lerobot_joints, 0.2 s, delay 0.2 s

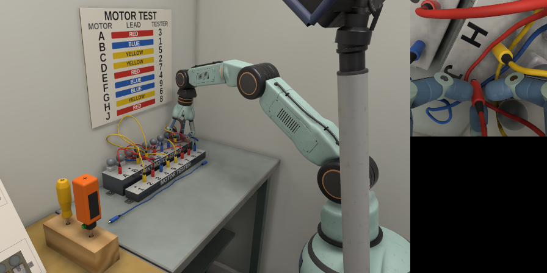R joints 16 41 53 6 68 -18, 633 -174 79, 12 1 -99, 99 0 12, 15, tips 0 -15 132, 14 8 133, -14 8 133. Torso joints 136. Base. Camera -106 853 587, 48 -79 -37, -85 -53 3
{"j1.pos": 16.4, "j2.pos": 40.7, "j3.pos": 53.3, "j4.pos": 6.1, "j5.pos": 68.1, "j6.pos": -18.0, "grip.pos": 11, "thumb_x.pos": 0.0, "thumb_y.pos": -14.9, "thumb_z.pos": 132.2, "index_x.pos": 13.6, "index_y.pos": 8.0, "index_z.pos": 132.7, "middle_x.pos": -13.8, "middle_y.pos": 8.0, "middle_z.pos": 132.6, "t1.pos": 135.6, "forward.pos": 0.0, "left.pos": 0.0, "turn_left.pos": 0.0}

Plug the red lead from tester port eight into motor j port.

{"j1.pos": 16.4, "j2.pos": 40.8, "j3.pos": 53.1, "j4.pos": 6.0, "j5.pos": 68.2, "j6.pos": -18.0, "grip.pos": 0, "thumb_x.pos": 0.0, "thumb_y.pos": -15.1, "thumb_z.pos": 132.2, "index_x.pos": 6.6, "index_y.pos": 4.4, "index_z.pos": 132.7, "middle_x.pos": -6.9, "middle_y.pos": 4.7, "middle_z.pos": 132.8, "t1.pos": 135.6, "forward.pos": -0.1, "left.pos": 0.0, "turn_left.pos": 0.0}
